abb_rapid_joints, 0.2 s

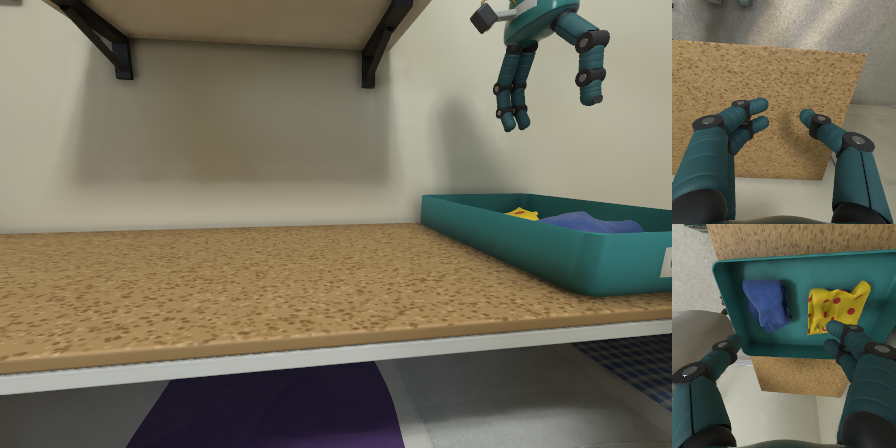R joints 146 78 -100 84 110 -106 33, 536 -338 970, -12 -16 -98, 99 -1 -12, 92, tips 0 -55 145, 12 54 147, -12 54 147. L joints 114 105 -67 111 108 -97 -54, 447 385 915, -1 0 -100, 0 100 0, 34, tips 0 26 145, 12 -25 146, -12 -25 147. Torso joints 321. Base. Camera 180 -14 897, 97 -14 -19, -15 -99 0
T_ROB_R: MoveAbsJ [145.8,78.3,-100.4,84.3,109.7,-105.6,33.3], vmax, fine, tool0;
T_ROB_R: g_MoveTo 91.6;
T_ROB_R: Set_thumb [0.0,-55.1,145.3];
T_ROB_R: Set_index [11.5,53.7,146.7];
T_ROB_R: Set_middle [-11.5,53.5,146.9];
T_ROB_L: MoveAbsJ [113.8,104.6,-67.3,110.9,108.2,-97.1,-54.2], vmax, fine, tool0;
T_ROB_L: g_MoveTo 33.9;
T_ROB_L: Set_thumb [0.0,26.2,145.4];
T_ROB_L: Set_index [11.5,-25.1,146.2];
T_ROB_L: Set_middle [-11.5,-24.6,146.9];
Set_torso [321.0];
Set_base [0.0,0.0,0.0];

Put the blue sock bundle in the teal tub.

Stop;
